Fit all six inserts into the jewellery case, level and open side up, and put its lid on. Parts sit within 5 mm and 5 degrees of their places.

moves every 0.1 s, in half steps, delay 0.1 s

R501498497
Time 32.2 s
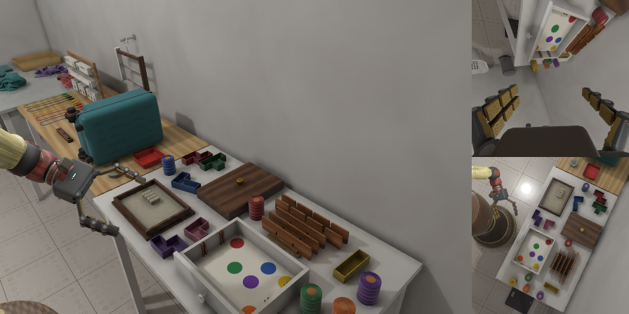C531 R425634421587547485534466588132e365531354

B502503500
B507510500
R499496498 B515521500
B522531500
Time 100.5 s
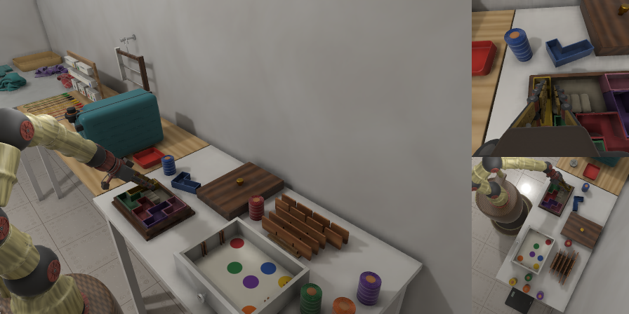C531 R397706545548578540564500423014e356586437

R501460497
R503434497500502500506
R505414498500508500500
R516422502500518500500
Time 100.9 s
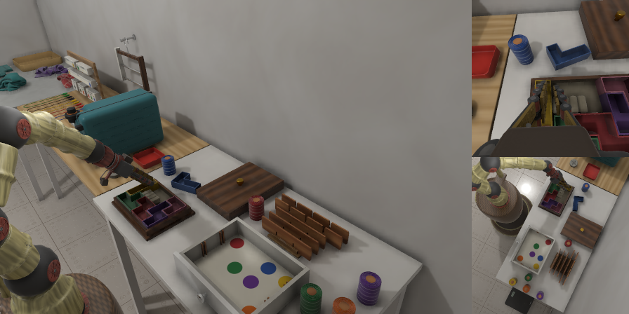C531 R398700545548578540563500423014e355583434

R526450504500530500500
R533482505500538500500
R534496507499542498500
R533496505499540498500
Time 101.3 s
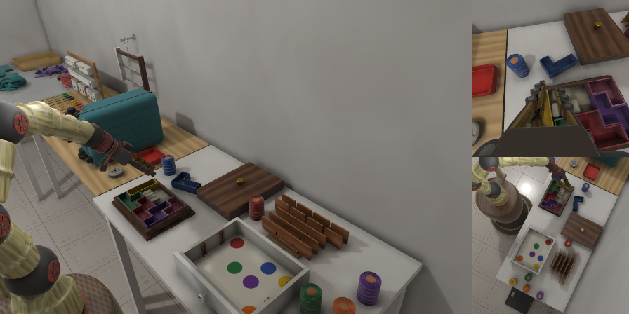C531 R402689546554579531549501413020e355581436

R532496503500540500500
R534494503502540499500
R535496504502540499500
R535498504499540498500
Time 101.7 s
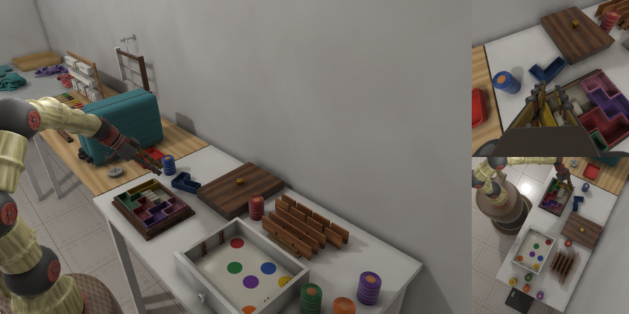C531 R409689548560579514522500403020e357584447

R533496505499540498500
R533496505500540500500
R532496503500540500500
R534496503500538500500
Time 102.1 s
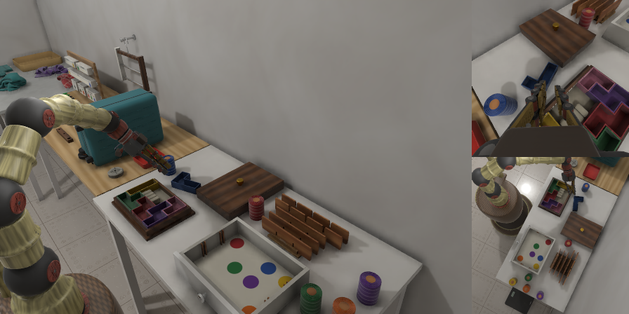C531 R415689549562579496494500400020e359588458

R532498503499538498500
R533498505502540499500
R532502503502540499500
R528514503502532499500
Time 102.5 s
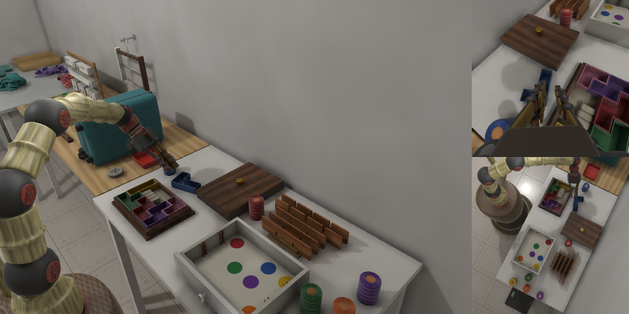C531 R422689550558579479467500406020e364594470

R518534501499522498500
R508548499499512498500
R504546498
R501530497
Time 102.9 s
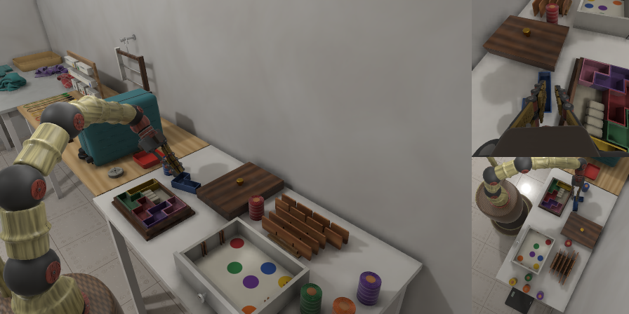C531 R426696551554578469451500413020e367601478

hold
hold
R499496498
hold
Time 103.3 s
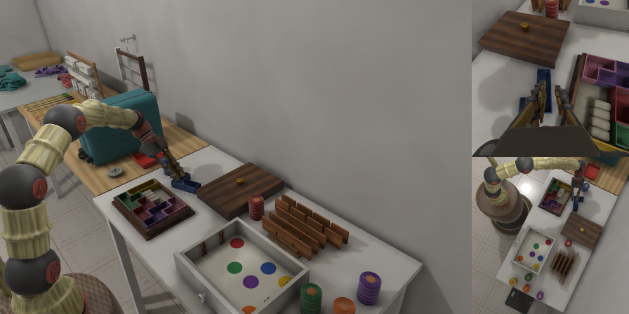C531 R427700551554578469451500413020e368602479

hold
hold
R504508494501502502500
R508522492
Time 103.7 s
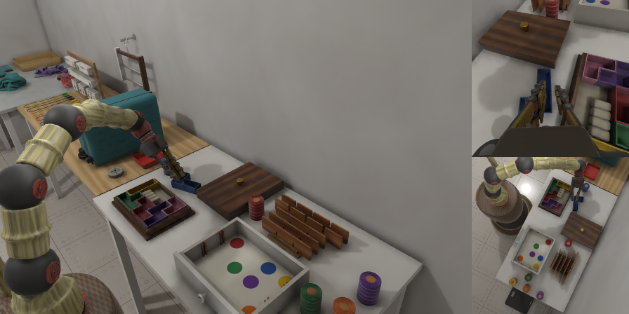C531 R426700551554578469451500413020e368602479

R511530491
R508526492
R506518493
R502512495
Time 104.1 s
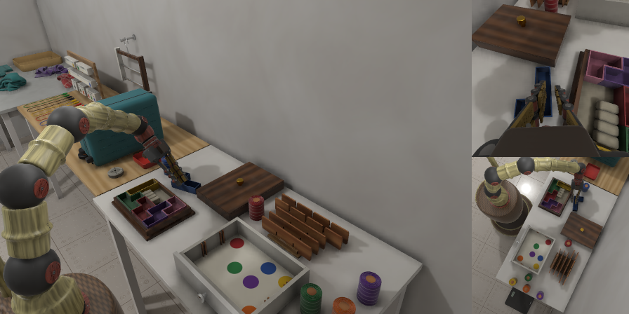C531 R428706550553579469450500413020e369604480

hold
hold
hold
R501496497501500502480
hold
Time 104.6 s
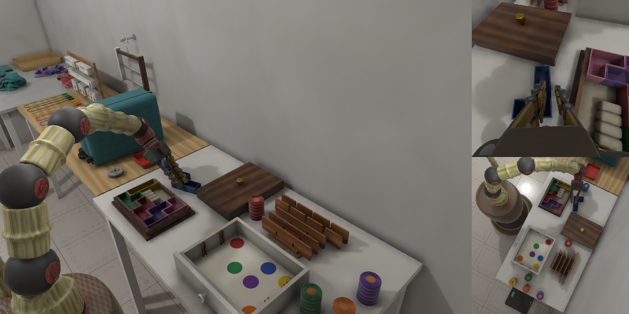C531 R428708550553579469450500413020e369605480

hold
hold
hold
hold
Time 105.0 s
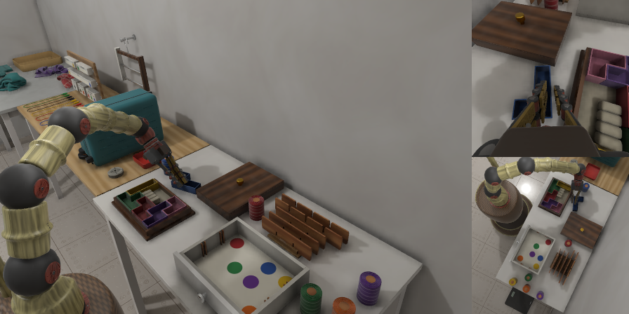C531 R429708550553579469450500413008e369605480

hold
hold
hold
hold
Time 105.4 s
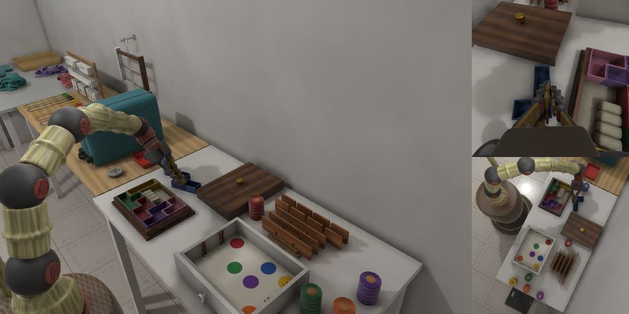C531 R429708550553579469450500413002e369605480

hold
hold
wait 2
R498474496
R498448496500496500500
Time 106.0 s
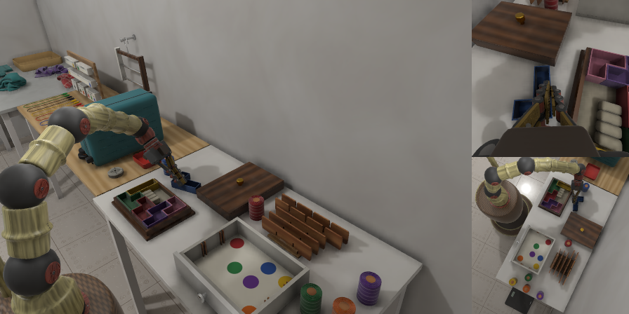C531 R429707550553579469450500413001e369605480

R498422496503486501500
R497414493504476505500
R497430493503468507500
R496456491501462508500
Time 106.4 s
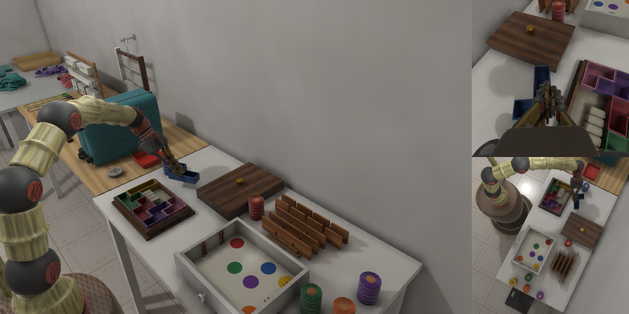C531 R428693550555581477461500408001e367597473

R497482493501460506500
R497490493502460505500
R496494491501460506500
R496494491501460506500
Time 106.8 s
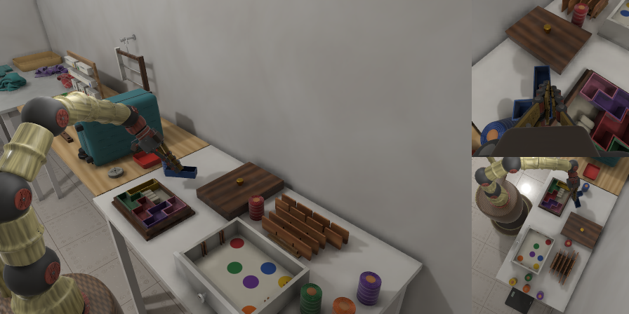C531 R427690548555583493487500401001e365590462

R494496492501460506500
R494496492501460506500
R494494492500460504500
R496494491500460504500
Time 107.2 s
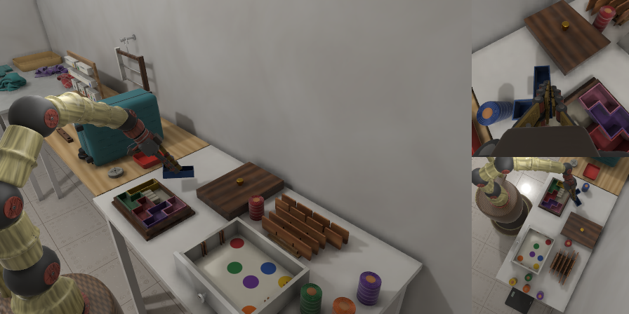C531 R426690547551585510519500402001e364584450

R494496492500460504500
R496498491499460503500
R496498491501460502500
R494496492501460502500
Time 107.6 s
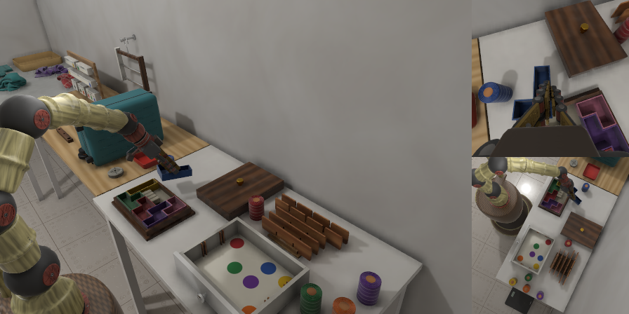C531 R425690546545586523546500411001e364581442

R493494490500460500500
R494494492500460500500
R496496491500460500500
R496498491500460500500
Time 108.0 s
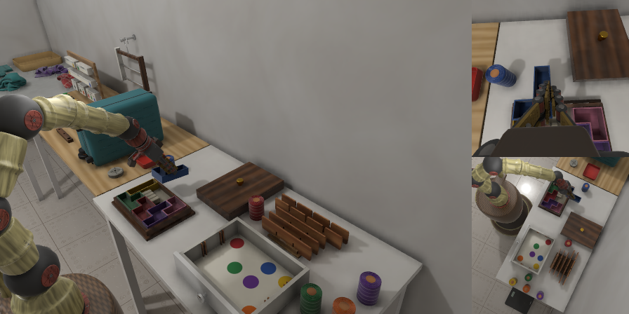C531 R424690545538586533566500425001e364578438

R495498489500460500500
R493496490500458500500
R494496492500458500500
R494496492500458500500
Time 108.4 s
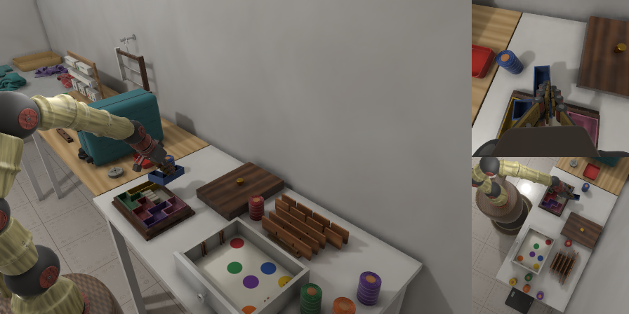C531 R423690543527586543585500447001e364575434

R494496492500458500500
R493496490501458502500
R493496490501458502500
R493496490502460499500
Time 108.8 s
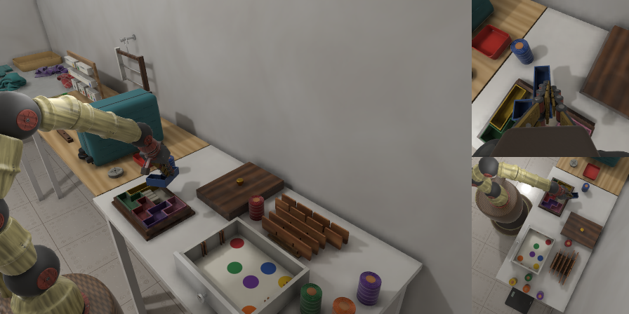C531 R422690542512586549597500476001e367575431

R494496492502460499500
R492496491504458500500
R493496490504458500500
R493496490506458499500
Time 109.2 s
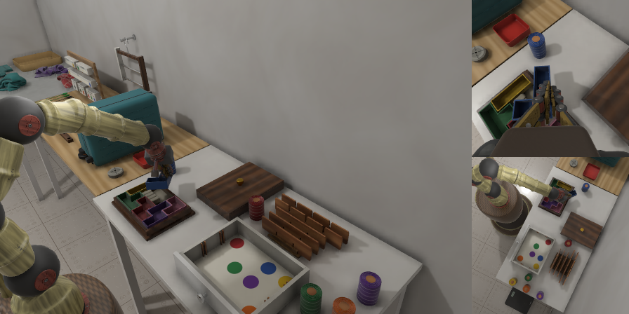C531 R421690540500585552600500501001e368577431

R493496490504460500500
R495496489505460502500
R496496491507460501500
R495498489508460503500
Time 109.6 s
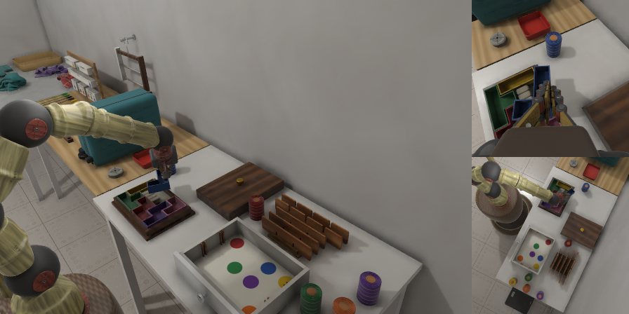C531 R419690539485584553596500528001e371580432

R493500490508460503500
R493500490506462504500
R493506490504466505500
R496510491503472503500
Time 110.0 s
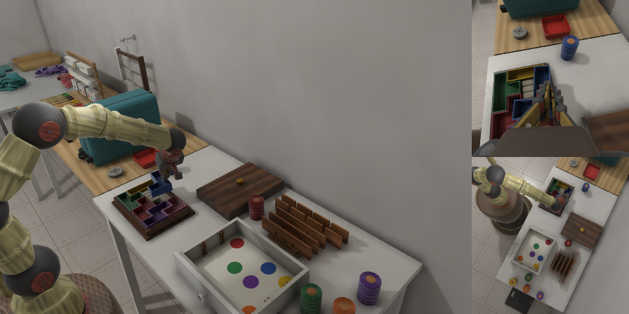C531 R418690537469581550585500553001e377583435

R497516493503480503500
R498518495503488501500
R498510496503494501500
hold
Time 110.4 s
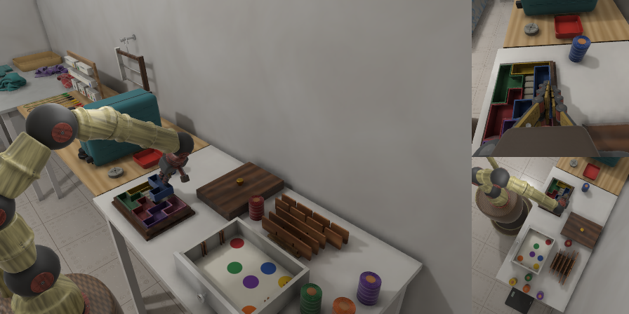C531 R418694537461579547577500564001e382586439

hold
R501502497500502500500
R501508497498504501500
R501512497
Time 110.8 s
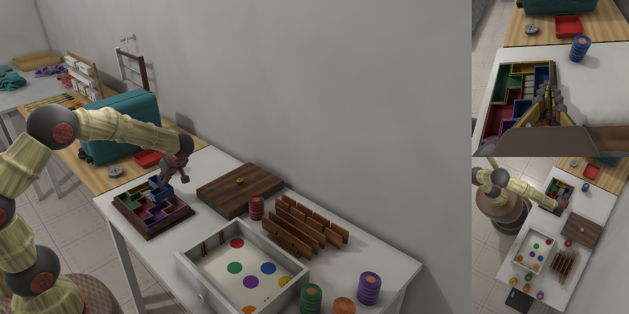C531 R418695536461579547577500563001e382586439

R501510497
R500514496
R500518496
R498522496
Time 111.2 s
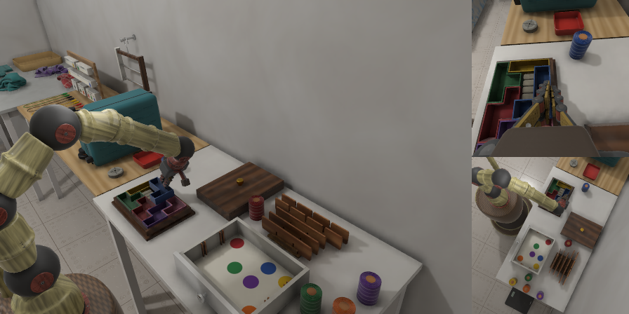C531 R418698536461579547578501563001e382587440

R499522498
R499520498
R501516497
R501510497
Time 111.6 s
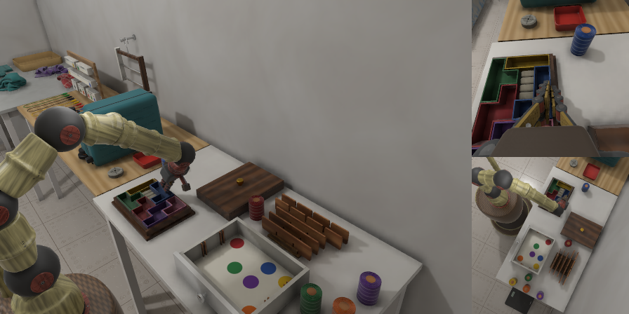C531 R418703536461579547578501563001e384589441

R501506497
hold
hold
R498498496500500500510
R498498496500500500508
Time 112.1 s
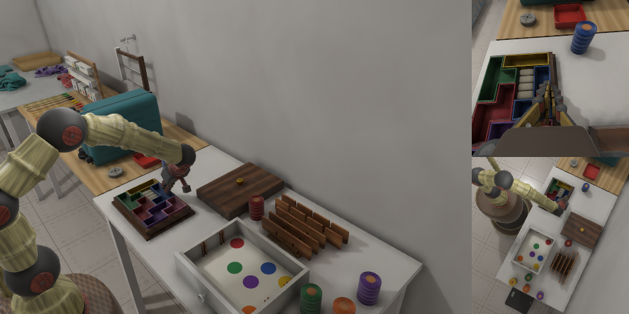C531 R418705536461579547578501563001e385590442

hold
hold
hold
hold
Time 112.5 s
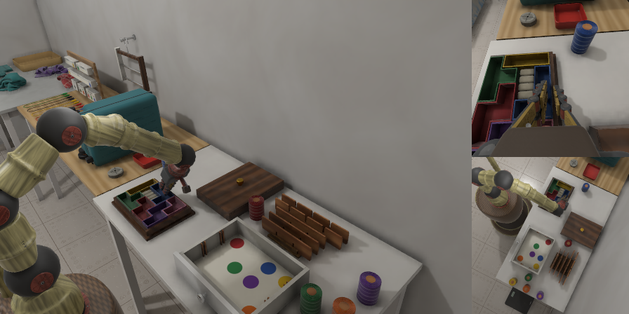C531 R418705536461579547578501563014e384590442

R501492497
R501470497
R503444497502500499534
R513418499502502499500
R530410498502506499500
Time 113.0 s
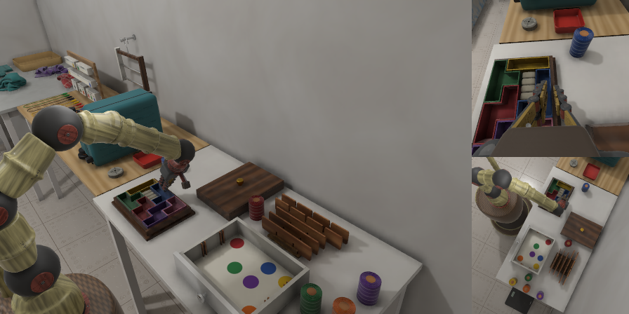C531 R418698536462579548578500562014e383588440

R566432497503512501500
R600468493503520503500
R619492494504524505500
R622498495506524504500
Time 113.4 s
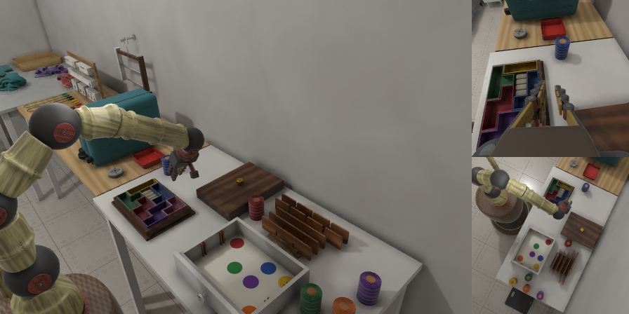C531 R433687536466578553584500554025e384585438

R620496495507524501500
R619496494507524501500
R619496494507524501500
R621498493504526500500
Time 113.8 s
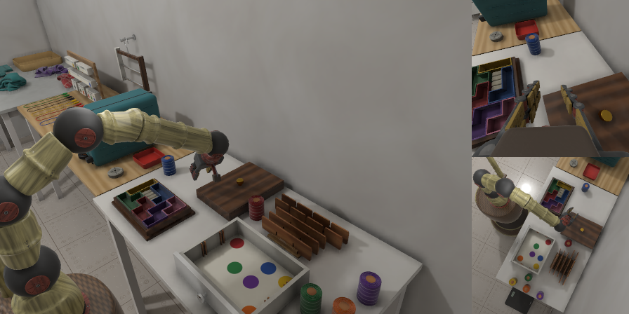C531 R457687535473575561592500540048e396589439

R620498495506526499500
R616500495506524499500
R602510494506522499500
R586516497504520498500
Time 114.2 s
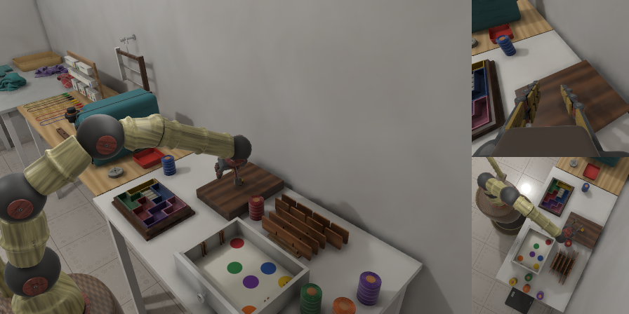C531 R481687534483572567597500525048e407595440

R556526497504514498500
R530526498
R510520498
hold
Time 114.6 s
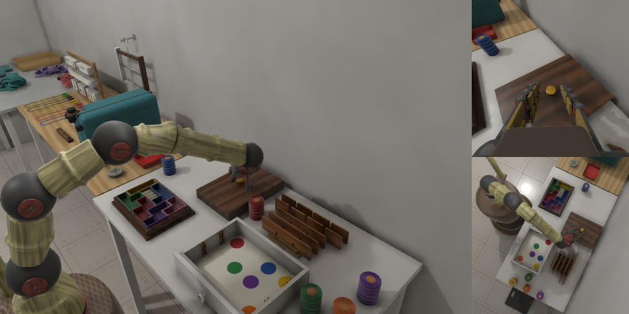C531 R491693533488571569598499518048e414600441

hold
hold
hold
hold
R495498502
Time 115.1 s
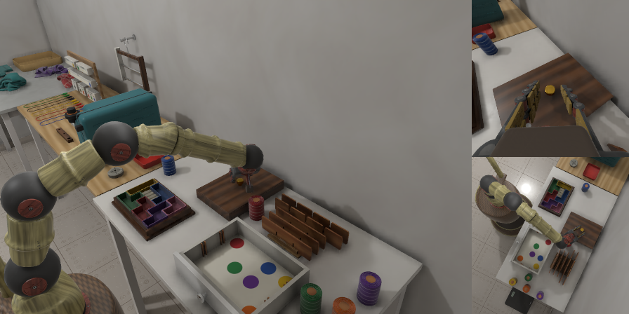C531 R492693533489571569598499517048e414601441

hold
hold
hold
R499508503500502500500
R498522510
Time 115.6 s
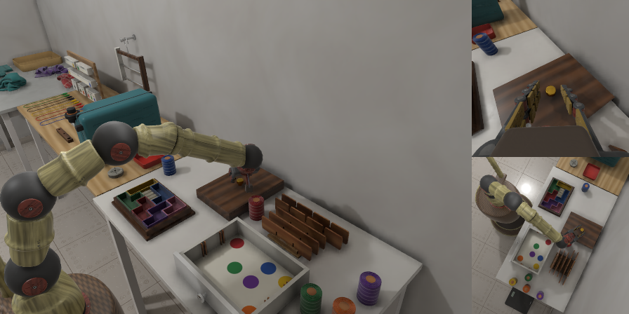C531 R491693534489571569598499517048e414601442

R496530515
R496524517
R497516512
R497510508
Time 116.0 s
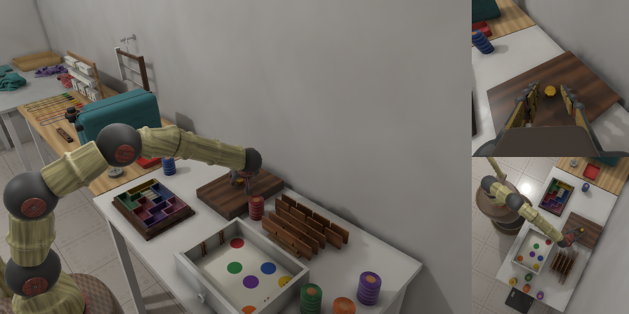C531 R491699537489571569599499517048e415604444

hold
R498498501
hold
R497496499500502500460
R497496499500502500460
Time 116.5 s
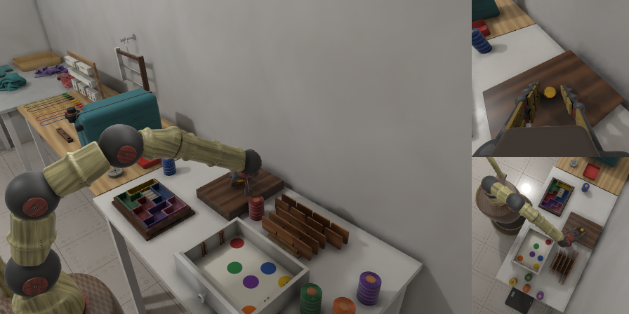C531 R491701538489571570599499516048e416604444

R497496499500500500460
hold
hold
hold
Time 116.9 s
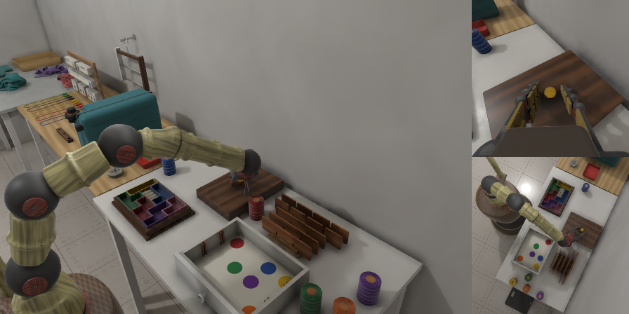C531 R491701538489571569599499516048e415604444

hold
hold
R497496499500500500460
R497496499500500500464
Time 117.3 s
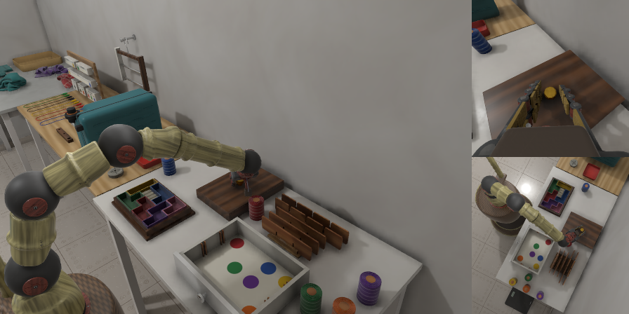C531 R491701538489571570599499516036e415604444

hold
hold
hold
hold
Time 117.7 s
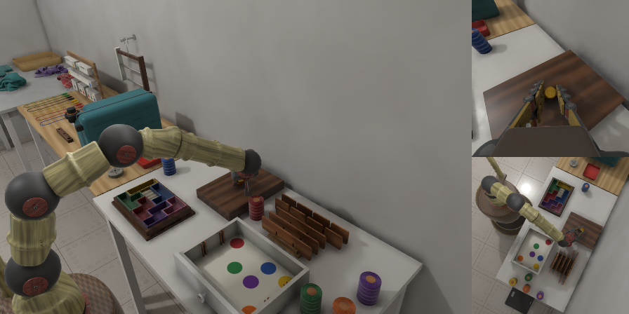C531 R491701538489571569599499516027e415604444

hold
hold
R499474498
R497448499
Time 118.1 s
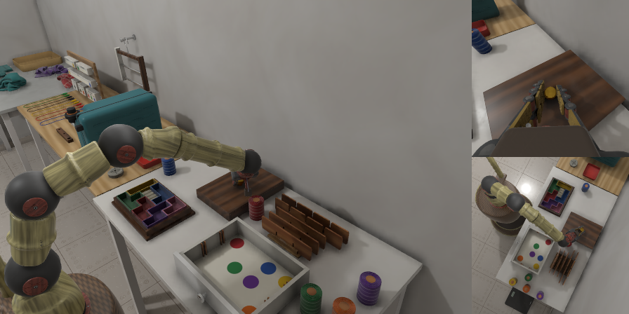C531 R491701538489571569599499516026e415604444

R493412499500504500500
R481394495497510499500
R462390493495518498500
R445404489490526498500
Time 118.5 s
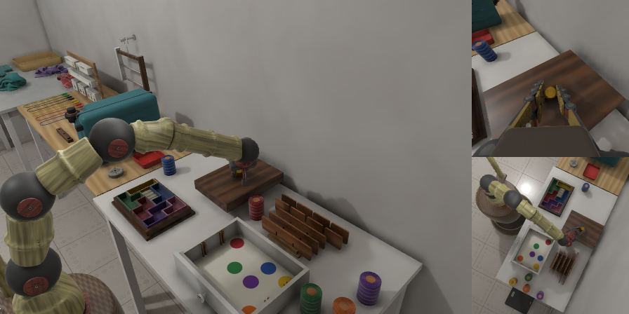C531 R489687537491572569599500513026e410597442

R433434486487532501500
R426460486487534501500
R425482487488536503500
R424492485490536502500
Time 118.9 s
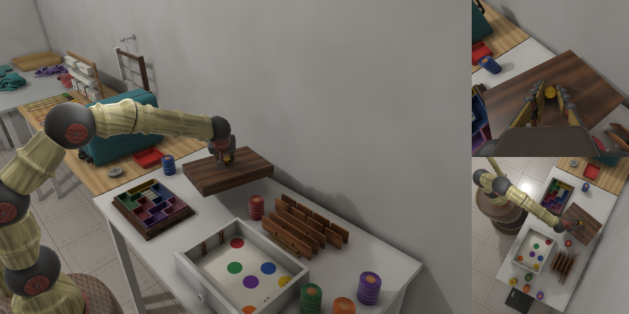C531 R477673535507577564600499491026e391583436

R423496484493536503500
R422496482495538502500
R421496484497538503500
R421494484497538503500
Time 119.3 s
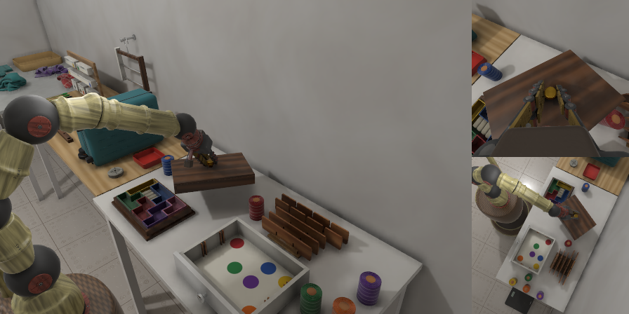C531 R462673533522580556593499465026e375576429

R426496485499536503500e451486473
R430494485501536502500
R432496484501534502500
R432492484501534502500
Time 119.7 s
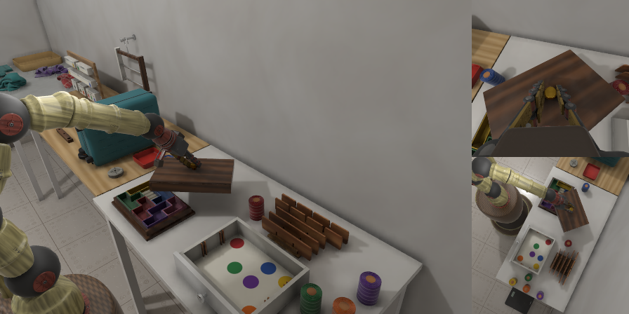C531 R446673530535581547581499441026e363572423

R430496485501534502500
R426496485500538500500
R425496483501540497500
R423494484505540496500
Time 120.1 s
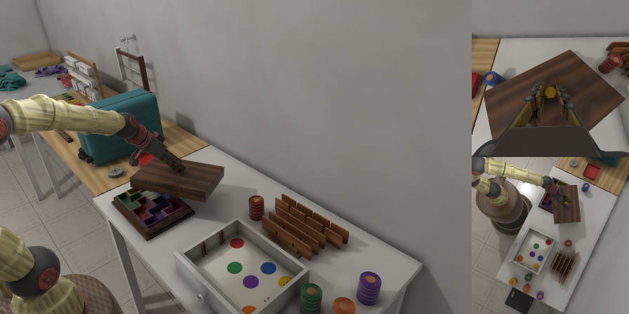C531 R432673528546581537564499423026e357573417

R425498483507538495500
R426500485506536493500
R427508484505536491500
R429520483506536489500
